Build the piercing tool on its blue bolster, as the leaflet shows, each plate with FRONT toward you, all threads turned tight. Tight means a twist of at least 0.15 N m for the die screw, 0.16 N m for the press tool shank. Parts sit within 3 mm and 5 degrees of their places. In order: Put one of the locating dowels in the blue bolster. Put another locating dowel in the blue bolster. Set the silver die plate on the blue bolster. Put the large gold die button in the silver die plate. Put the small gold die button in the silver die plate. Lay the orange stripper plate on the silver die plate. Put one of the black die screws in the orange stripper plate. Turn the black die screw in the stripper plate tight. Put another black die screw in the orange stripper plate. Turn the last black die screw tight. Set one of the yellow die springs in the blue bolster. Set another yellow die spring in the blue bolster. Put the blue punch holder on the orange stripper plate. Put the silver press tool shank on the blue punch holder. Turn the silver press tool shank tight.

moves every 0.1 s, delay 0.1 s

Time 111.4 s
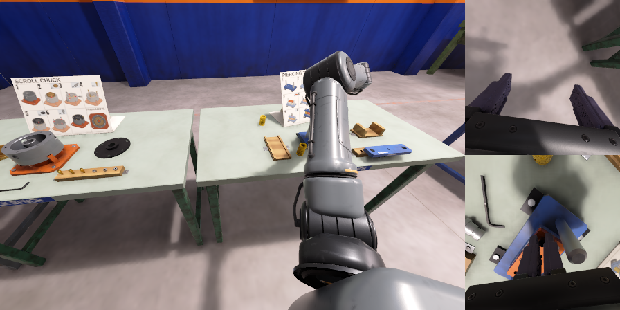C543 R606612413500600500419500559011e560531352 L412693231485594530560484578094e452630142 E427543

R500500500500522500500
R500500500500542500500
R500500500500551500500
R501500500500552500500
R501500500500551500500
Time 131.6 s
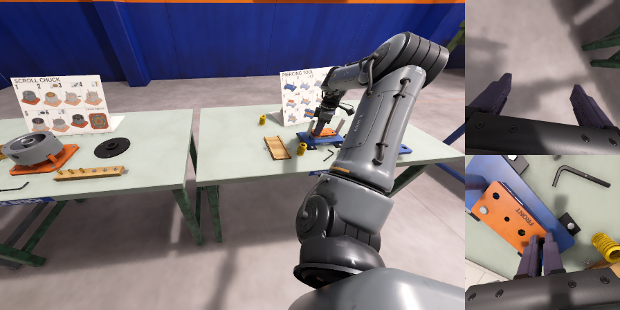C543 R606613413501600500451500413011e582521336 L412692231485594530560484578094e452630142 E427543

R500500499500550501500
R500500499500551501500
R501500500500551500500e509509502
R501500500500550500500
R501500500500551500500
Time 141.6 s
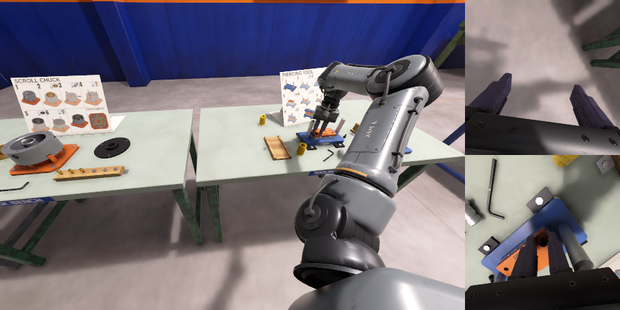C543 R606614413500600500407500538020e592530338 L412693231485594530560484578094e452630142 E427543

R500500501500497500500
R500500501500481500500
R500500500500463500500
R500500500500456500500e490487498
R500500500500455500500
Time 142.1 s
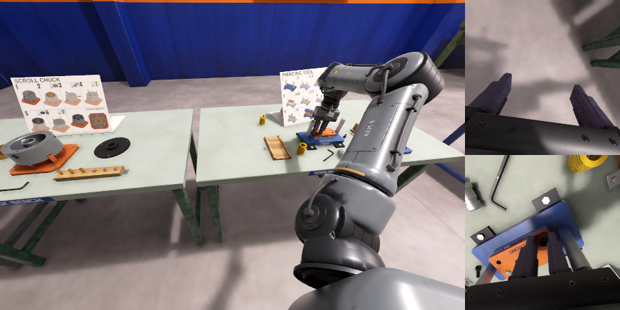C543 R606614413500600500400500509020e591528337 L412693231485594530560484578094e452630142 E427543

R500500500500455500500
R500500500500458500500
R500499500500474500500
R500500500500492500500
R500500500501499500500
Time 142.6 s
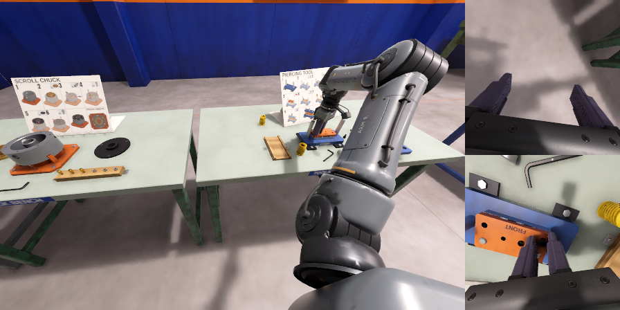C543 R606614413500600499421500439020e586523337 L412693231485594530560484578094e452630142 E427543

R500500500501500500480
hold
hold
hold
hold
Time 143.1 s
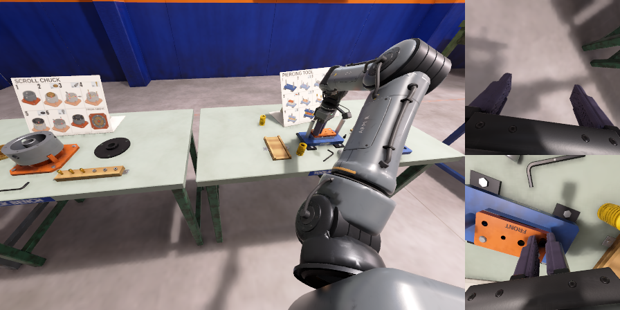C543 R606614413500600500421500438011e586523336 L412693231485594530560484578094e452630142 E427543

hold
R500500500500504500500
R500500500500521500500
R500500500500539500500
R500500501500547500500
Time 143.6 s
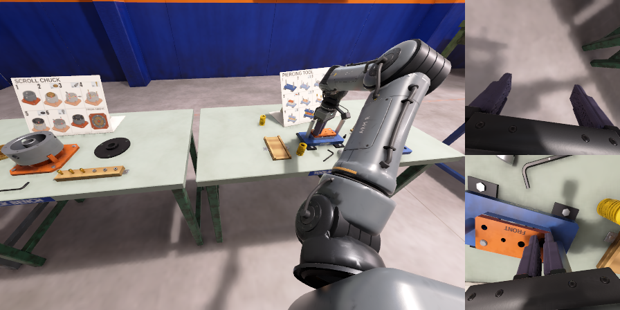C543 R606614413500600500413500450011e587524336 L412693231485594530560484578094e452630142 E427543

R500500501500546500500
R501500500500528500500
R501500500500510500500
hold
hold
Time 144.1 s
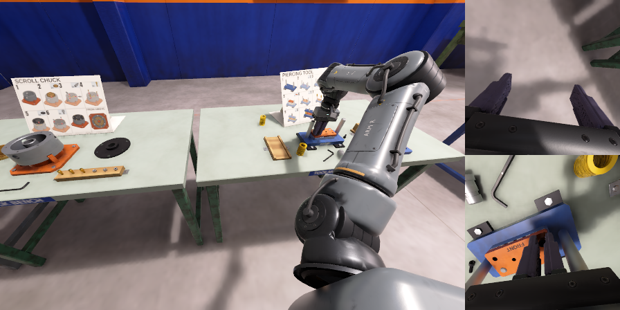C543 R606614413500600500400500509012e591528337 L412693231485594530560484578094e452630142 E427543

R501500500500499500510
hold
hold
hold
R500499500
R499490500500500500500
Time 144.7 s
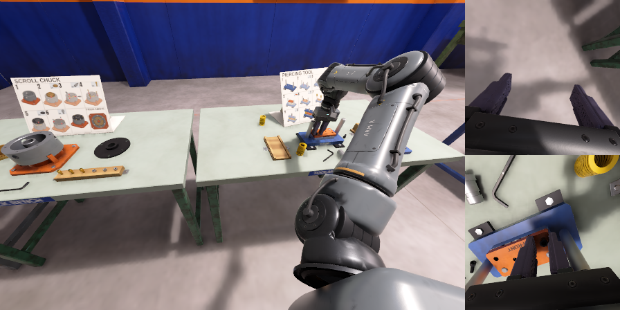C543 R606614413500600500400500508022e591528337 L412693231485594530560484578094e452630142 E427543

R499479500e489488498
R500470500
R500465500
R500462501
R500464500
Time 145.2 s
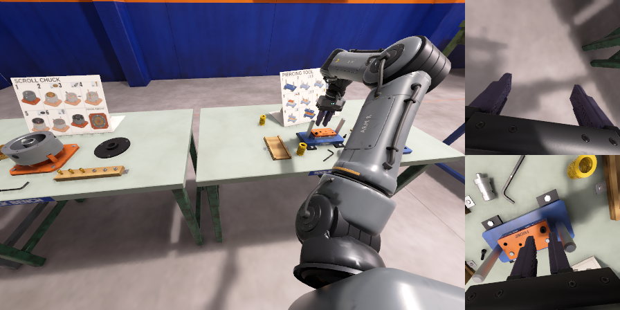C543 R606597413500600500400500508022e583521336 L412693231485594530560484578094e452630142 E427543

R499478500
R500493500
hold
hold
B499500500
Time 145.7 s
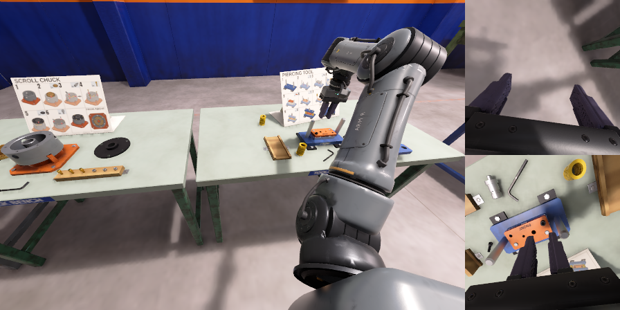C543 R606591413500600500400500508022e580519336 L412693231485594530560484578094e452630142 E427543

B494498500
B484495500
B473493500
R504499500 B463490500
B455487501
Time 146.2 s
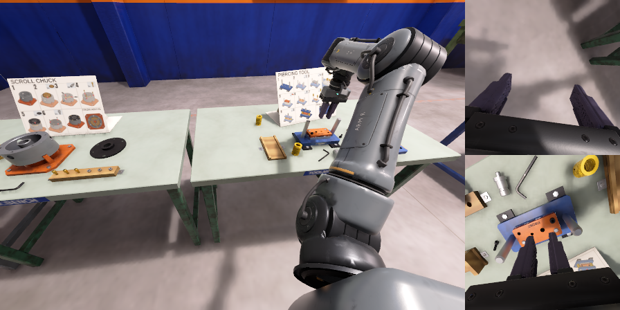C543 R606591413500600500400500508022e579519336 L412692231485594530560484578094e450630142 E427543

B448485501
B442484500
B439483500
B438482501
B439483501
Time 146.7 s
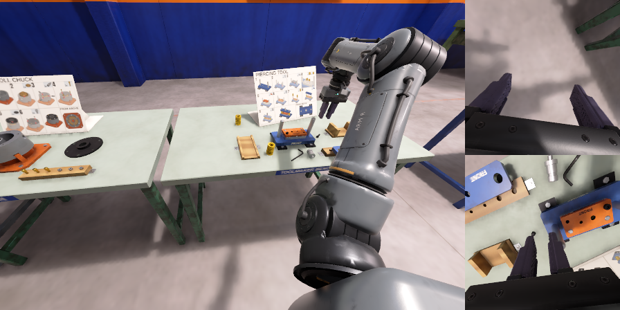C543 R606591413500600500400500508022e580519336 L412693231485594530560484578094e452630142 E427543

B442484500
B447485500
B453487500
B461489500
B471491500
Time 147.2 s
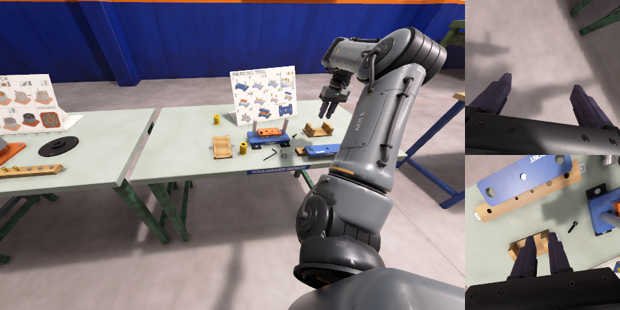C543 R606591413500600500400500508022e580519336 L412693231485594530560484578094e452630142 E427543

B482495501
B492498501
hold
hold
hold
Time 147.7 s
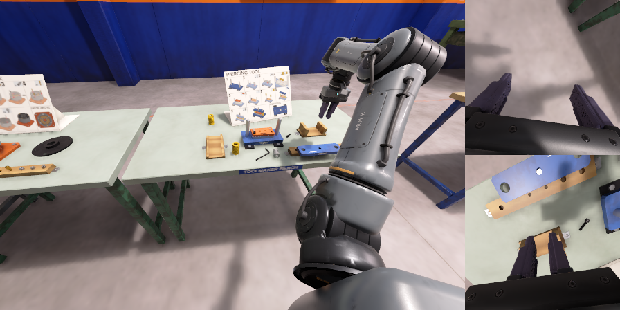C543 R606591413500600500400500508022e581519336 L412692231485594530560484578094e453630142 E427543

hold
hold
hold
hold
R497503502500492500508
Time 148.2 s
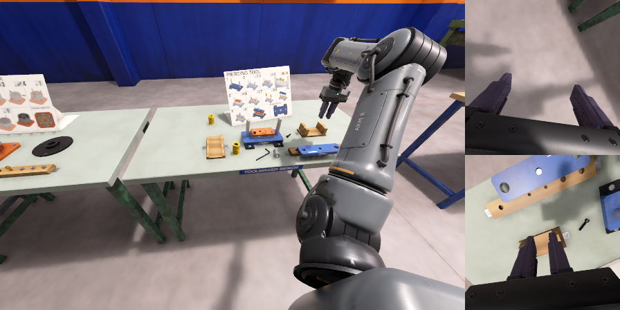C543 R606591413500600500400500508022e581519336 L412693231485594530560484578094e452630142 E427543

R494505503500485500500
R493507503500482499500
R493507504500482499500
R493506504501482500500
R493506503501482500500
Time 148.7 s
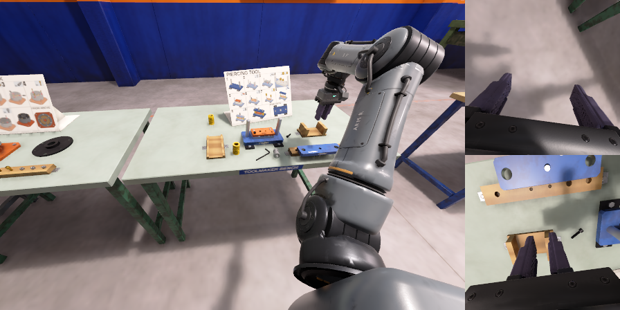C543 R603594414501600500402501479022e579519336 L412693231485594530560484578094e452630142 E427543

R494506503500482499500
R493506504500482499500
R493506504500483500500
R493506504500482500500
R493507503500482499500
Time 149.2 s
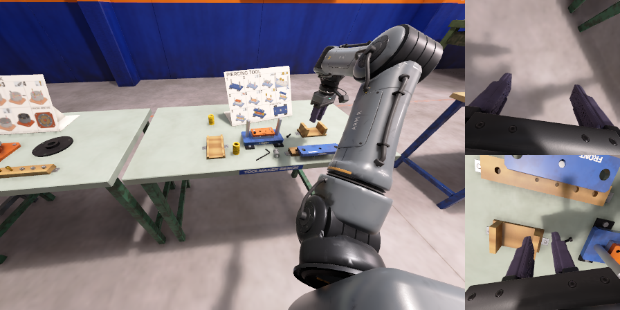C543 R599598416501600501415502447030e578518337 L412693231485594530560484578094e452630142 E427543

R493507503501483499500
R493506504501482500500
R494506504500482500500
R494506504500482499500
R493506504500482499500
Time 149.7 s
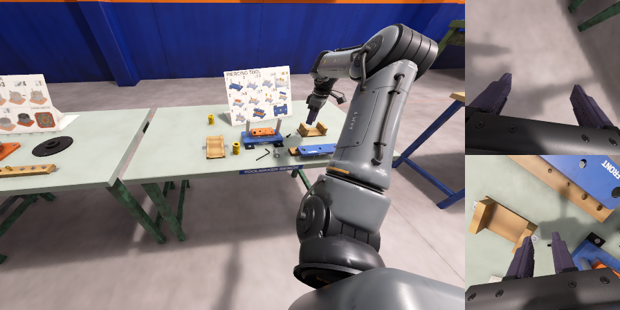C543 R595601418502600502438503421030e576518337 L412693231485594530560484578094e452630142 E427543

R493506503500483499500
R493507503500483500500
R493506504500482500500
R493506504500482499500
R493506504500482499500
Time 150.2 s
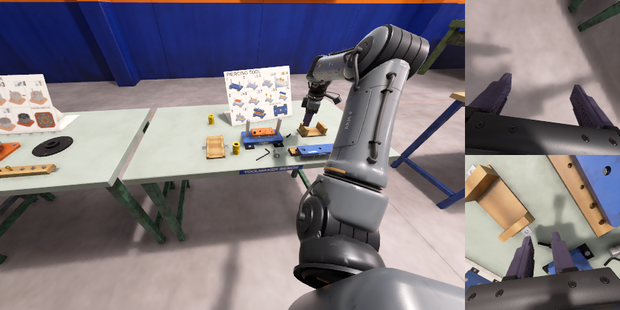C543 R591605421503600503472503404030e573518339 L412693231485594530560484578094e452630142 E427543

R493507504500482499500
R494507503500483499500
R493506503500482499500
R493506504500482499500e491499502
R493506504500483499500
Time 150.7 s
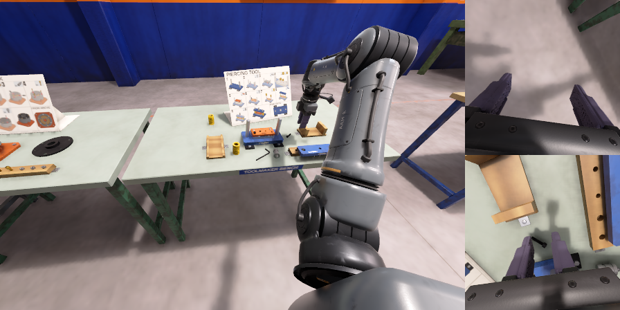C543 R587608422504600503504503400030e571518340 L412693231485594530560484578094e452630142 E427543

R493506503500483499500
R493506504500482499500
R494506504500482499500
R493506504500482499500
R493507504500482499500
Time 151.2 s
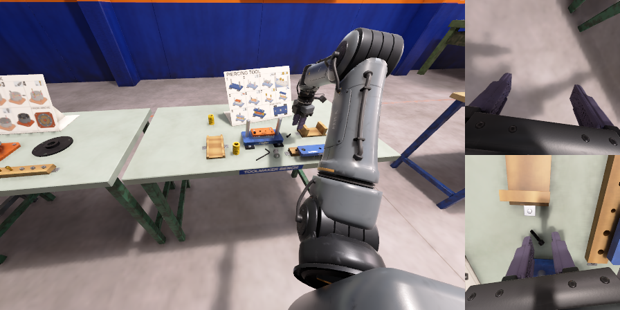C543 R584612424504600504537502407030e566519342 L412692231485594530560484578094e452630142 E427543

R493507503499482499500
R493506503499482499500
R493506504500483499500
R494506504500483499500
R494506503500484499500
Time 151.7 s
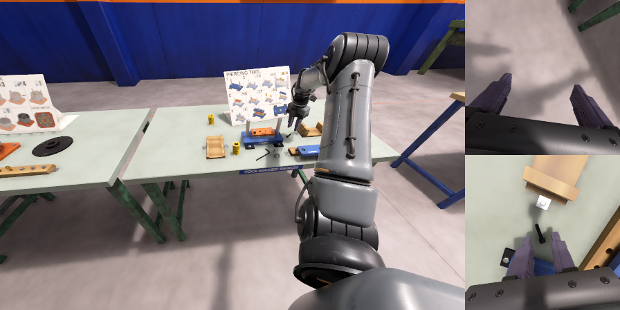C543 R580615426505600505566500425030e562520344 L412692231485594530560484578094e452630142 E427543

R496503502500490500500
R498501501
hold
R500500500500500500500
hold
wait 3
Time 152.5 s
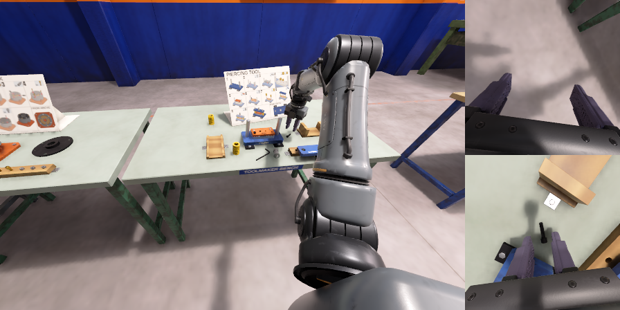C543 R578617427505600505575500434030e561521345 L412692231485594530560484578094e452630142 E427543

hold
R499500500
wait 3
R501515502
R502529503
R502529501
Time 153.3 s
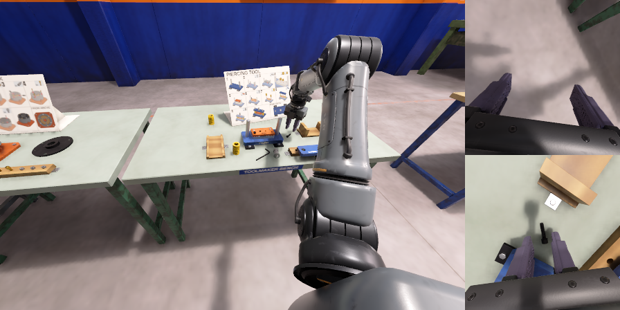C543 R578619428505600505575500434030e561522346 L412692231485594530560484578094e452630142 E427543

R501520501
R500510501
hold
R500501500500501500470
hold
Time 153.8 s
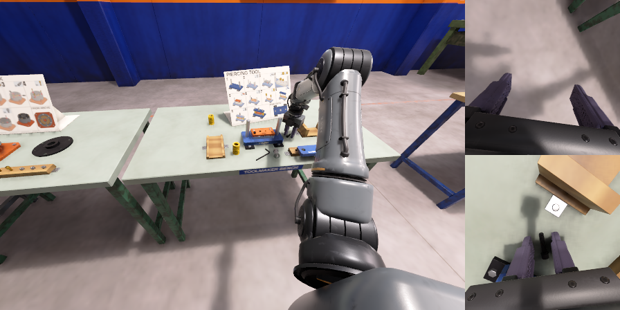C543 R579628428504600505575500434030e562527349 L412692231485594530560484578094e452630142 E427543

hold
hold
hold
hold
hold
hold
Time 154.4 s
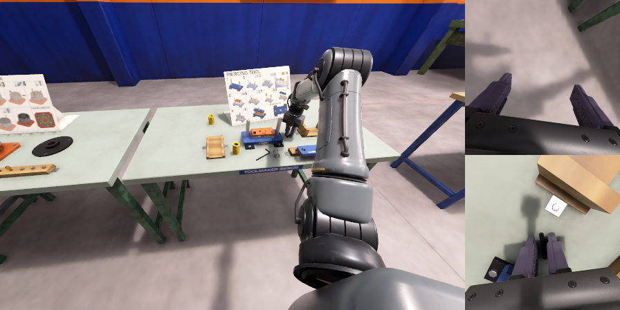C543 R579628428504600505575500434006e562527349 L412692231485594530560484578094e452630142 E427543

hold
hold
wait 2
R502491495500502499500
R504484489500504499500
R506488480500508500500
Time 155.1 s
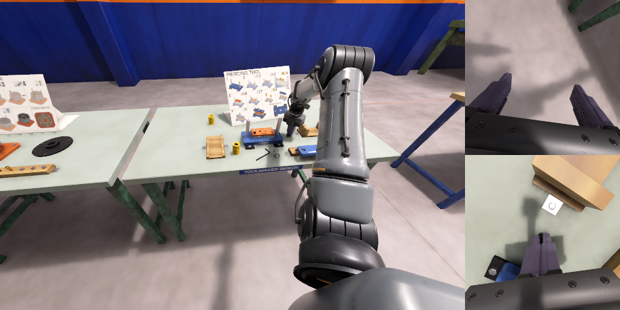C543 R579626427505600505573500432005e562525348 L412692231485594530560484578094e452630142 E427543

R508498472500512501500e504482485
R507506476500511500500e504488489
R504510485500507500500e504496496
R501507493e502500499
R501502498500501500500e501500499
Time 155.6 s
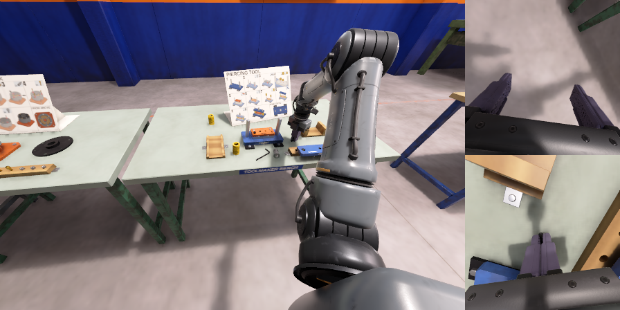C543 R582627416506600505561500421005e565518342 L412693231485594530560484578094e452630142 E427543

R500500499
hold
R500500500
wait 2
R500503501
R501506501
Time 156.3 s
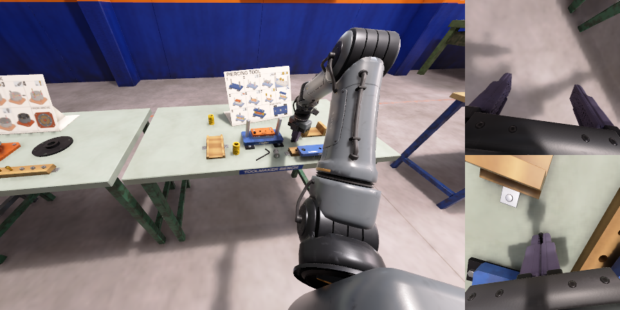C543 R582627415506600505561500421005e565518342 L412692231485594530560484578094e452630142 E427543

hold
hold
R500502500
hold
R500502500500500500515
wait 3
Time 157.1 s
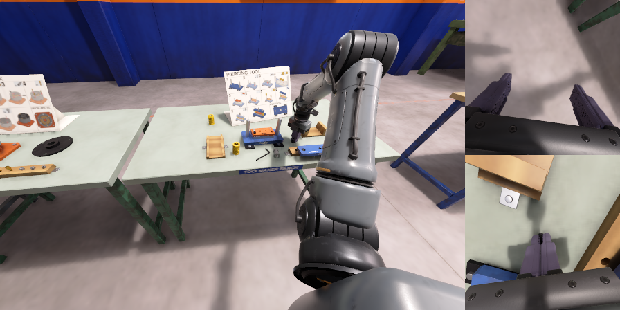C543 R583628416505600504561500421010e565519343 L412693231485594530560484578094e452630142 E427543

hold
R501502498
R501500498
R501488498500500498500
R499474498502500497515
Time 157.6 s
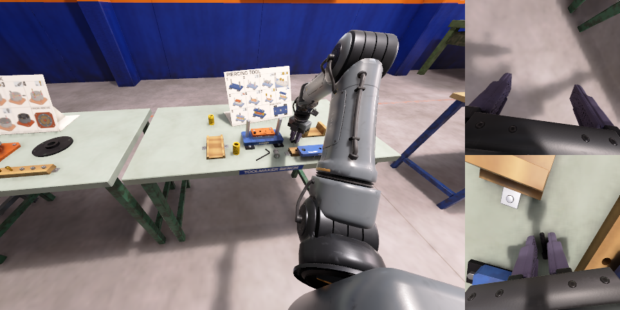C543 R583628416505600505561500421020e565519342 L412692231485594530560484578094e452630142 E427543

R496471498506500493500
R494477497509500488500
R493485495509500487500
R491490494509500487500e500487485
R490494492510500486500e518493488
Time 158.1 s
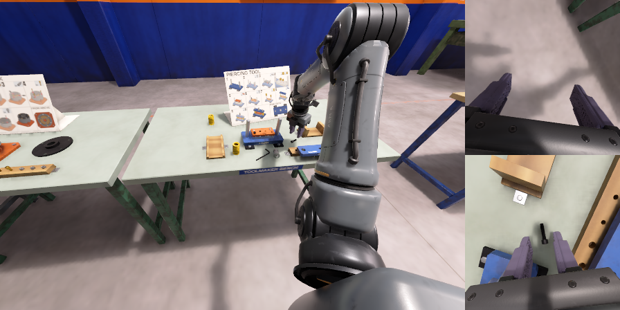C543 R580616414524596518561500421035e557508333 L412692231485594530560484578094e452630142 E427543

R490498491510500486500e512497494
R490504491510500486500e501501501
R489508493510500487500e496505507
R493507496506500492500e498506507
R498503498502500496500e503504505
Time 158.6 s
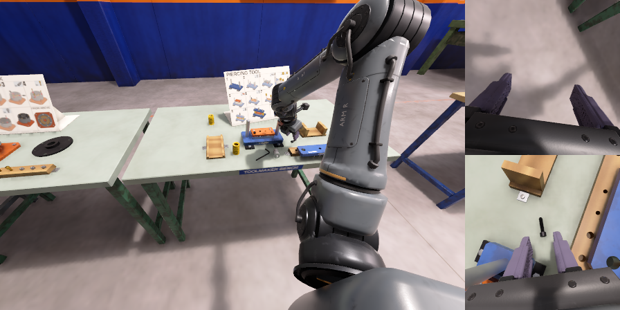C543 R574617409545582535561500421035e559508333 L412692231485594530560484578094e452630142 E427543

hold
hold
hold
hold
R508512506e514512509
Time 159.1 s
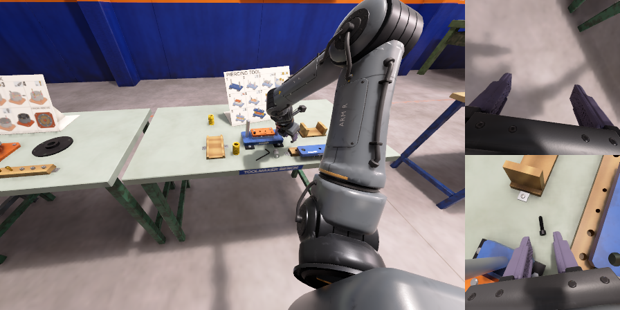C543 R574617409547581536561500421035e560509333 L412693231485594530560484578094e452630142 E427543

R515524512500499500500e520521517
R514523511
R510516508
R504509504
hold
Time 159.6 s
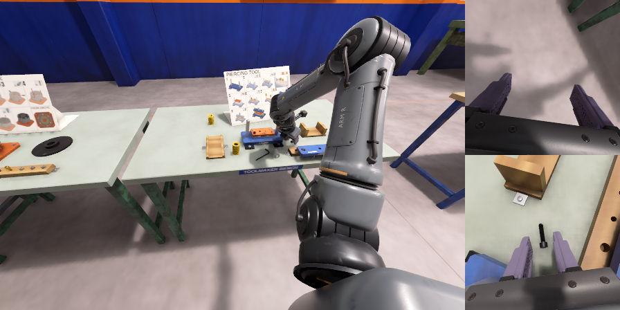C543 R580626414547581536562499421035e565516340 L412692231485594530560484578094e452630142 E427543

hold
R500501500500499500465
hold
hold
hold
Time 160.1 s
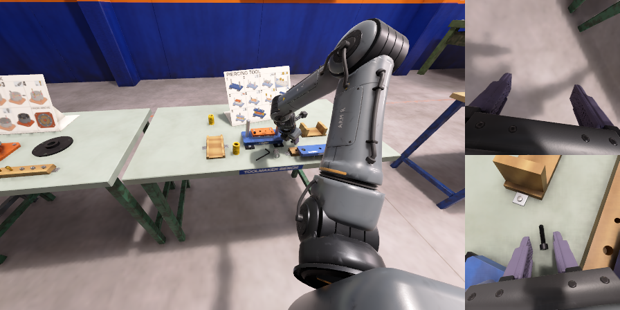C543 R580626414547581537562500422035e566516340 L412693231485594530560484578094e452630142 E427543

hold
hold
hold
hold
hold
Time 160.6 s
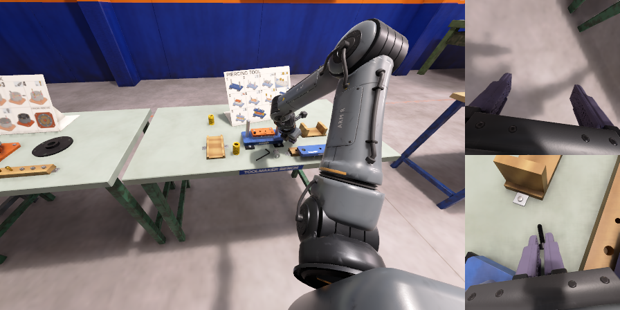C543 R580626414547581537562500422012e566516340 L412693231485594530560484578094e452630142 E427543

hold
R500483499
R500464499e508485482
R500452501e521487478
R500448501e527493480
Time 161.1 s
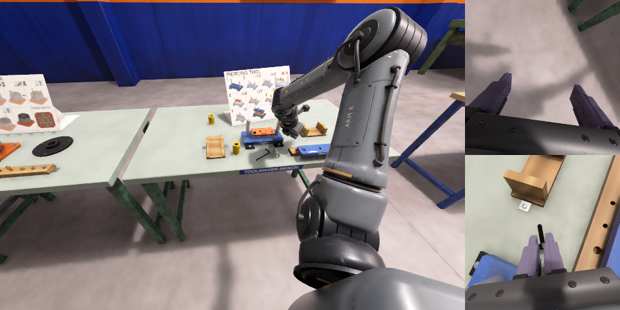C543 R580616414546581537562500422012e567513336 L412692231485594530560484578094e452630142 E427543

R500446501e527497482
R500447500500501501500e524501486
R498452500501503504500e519500488
R496458501503505507500e510496489
R494471501505508510500e508497490
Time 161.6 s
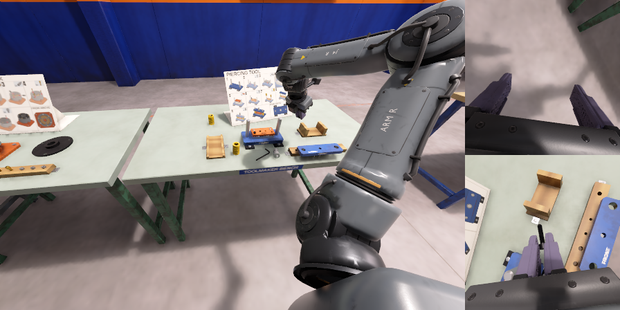C543 R579586414543583537559505419012e582511325 L412693231485594530560484578094e452630142 E427543

R492485500506510512500
R491493500506510514500
R491496501507510514500
R491498501507510514500
R491499501506509514500
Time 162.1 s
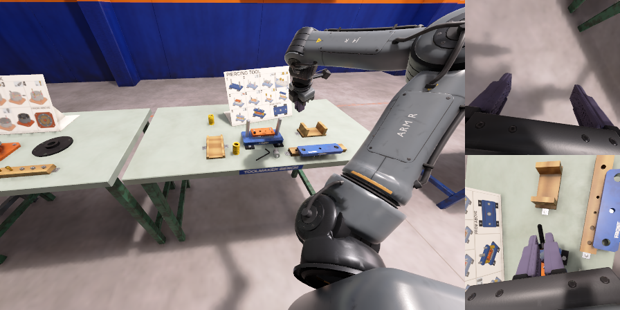C543 R575581414530587540541526412012e588512322 L412693231485594530560484578094e452630142 E427543

R490499501506509514500
R490500501506510515500
R491500501505510515500
R491500501505510514500
R490500501505510514500
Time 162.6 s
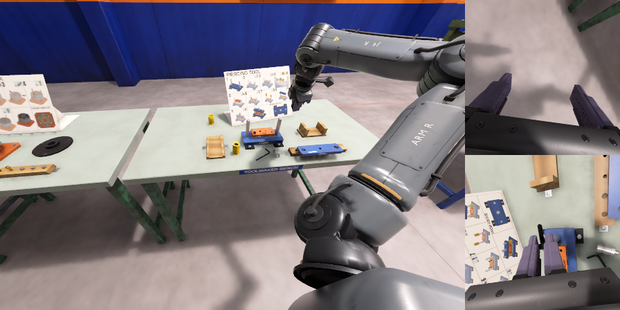C543 R570581415513588545514543411012e597518320 L412693231485594530560484578094e452630142 E427543

R490500501504510515500
R491500501503510516500
R491500501503509515500
R491500501502509515500
R491500500501510515500
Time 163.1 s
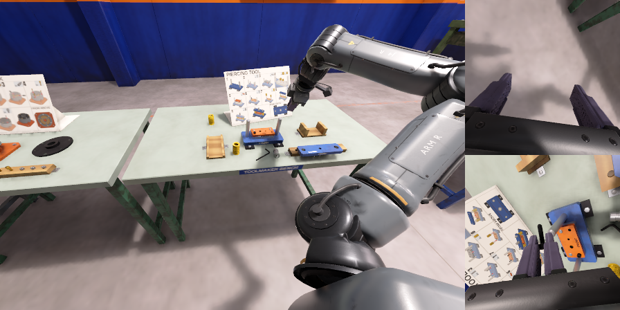C543 R564581415495586550480548415012e607527319 L412693231485594530560484578094e452630142 E427543

R491499500501510516500e515525503
R491499500501509516500e516529504
R491499501500509516500e513524502
R491500501499509516500
R491500501499509516500
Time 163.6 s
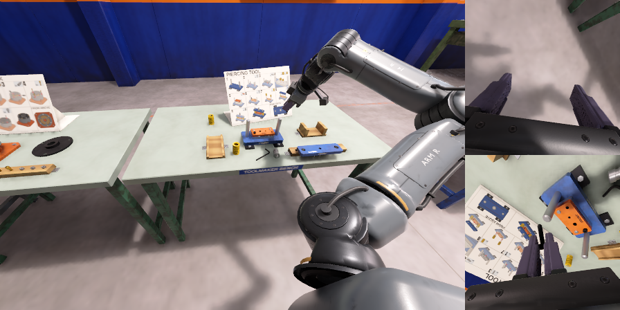C543 R559580415478582553451538421012e614540320 L412693231485594530560484578094e452630142 E427543

R491500500499509516500
R491500500499509516500
R491501500499508516500
R491503501499508516500
R491506501499509516500
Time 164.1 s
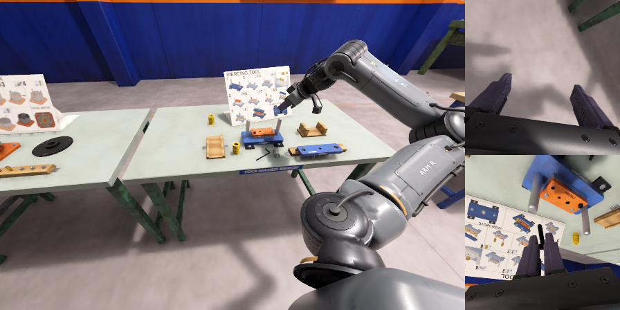C543 R554581415465575556432520430012e619549319 L412693231485594530560484578094e452630142 E427543

R492514500499509516500e508536500
R493523501499508515500e507545501
R495536500499504509500e506541498
R498546500500501503500
R500544500
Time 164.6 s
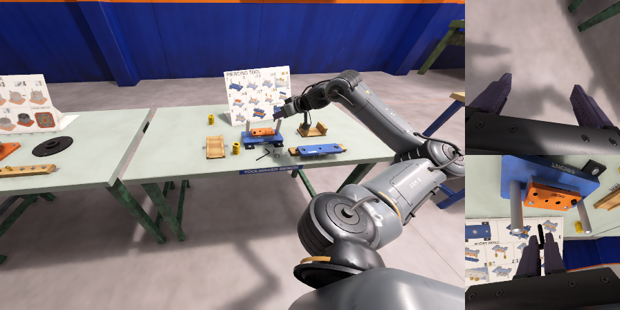C543 R550594416455567559421500439012e623569319 L412693231485594530560484578094e452630142 E427543

R500535499
R501521500
R501508500
R500501500
hold
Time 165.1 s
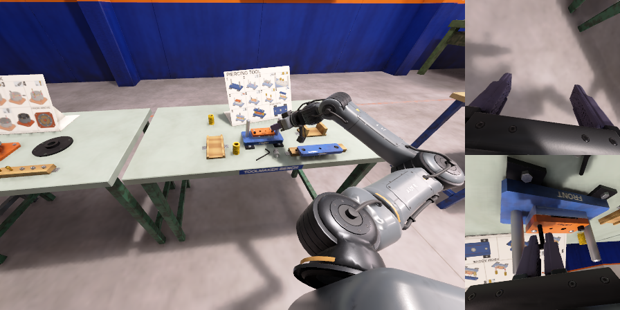C543 R550607416455567559421501439012e624577316 L412693231485594530560484578094e452630142 E427543

hold
R501502500498500502500
R501503501497500504500
R501504501498500503500
R500504500
R500503500
